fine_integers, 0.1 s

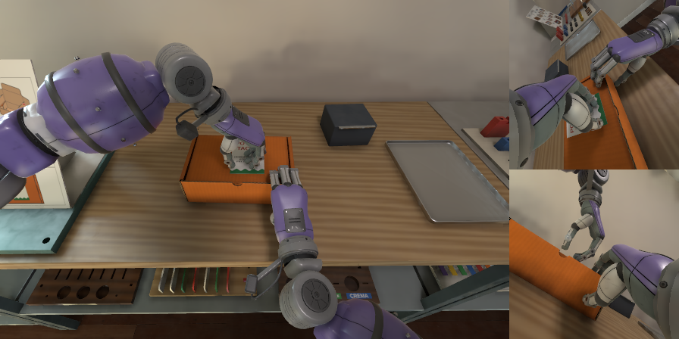R 472 -46 899, 83 6 -55, 55 4 84, 48, tips 15 16 124, 21 79 125, 4 79 126, -12 78 122. L 514 31 939, 8 17 -98, -18 97 15, 26, tips 15 -29 124, 19 -74 127, 4 -65 125, -13 -65 121. Base. Head 0 48. Camera 168 0 1301, 67 0 -74, 0 -100 0
47208,-4603,89942,15770,16886,9140,4840,1508,1562,12449,2115,7863,12512,383,7942,12558,-1248,7804,12158,51406,3132,93871,-2727,30258,2431,2568,1488,-2883,12444,1878,-7390,12713,411,-6513,12542,-1268,-6538,12108,0,0,0,7,8364

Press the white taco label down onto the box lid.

47356,-4631,89643,15839,16940,9068,4643,1515,1572,12451,2171,7672,12612,368,7650,12562,-1244,7813,12160,50845,3159,92878,-2564,30451,2790,2707,1498,-2893,12445,2378,-7590,12813,413,-6520,12540,-1270,-6534,12111,-6,4,1,8,8364
